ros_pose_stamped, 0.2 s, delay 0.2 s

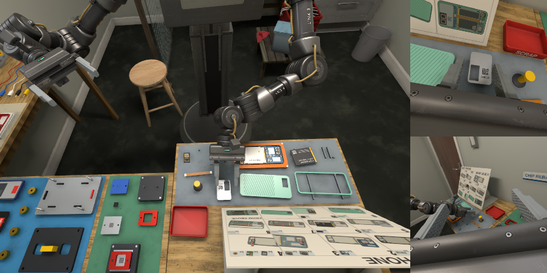R 498 -367 345, 65 76 -7, 76 -65 2, 110. L 664 -3 40, 81 -9 -58, -10 -99 0, 49. Camera 874 -42 675, -52 -3 -85, 5 100 -6
right_pose: {position: {x: 0.4984, y: -0.3668, z: 0.3447}, orientation: {x: -0.661, y: -0.313, z: -0.623, w: 0.278}}
right_gripper: {position: 0.1100}
left_pose: {position: {x: 0.6641, y: -0.0025, z: 0.0399}, orientation: {x: 0.889, y: -0.045, z: 0.455, w: 0.026}}
left_gripper: {position: 0.0494}

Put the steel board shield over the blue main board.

right_pose: {position: {x: 0.4979, y: -0.3660, z: 0.3451}, orientation: {x: -0.661, y: -0.313, z: -0.623, w: 0.277}}
left_pose: {position: {x: 0.6762, y: -0.0126, z: 0.0306}, orientation: {x: 0.887, y: -0.022, z: 0.461, w: 0.013}}
left_gripper: {position: 0.0568}
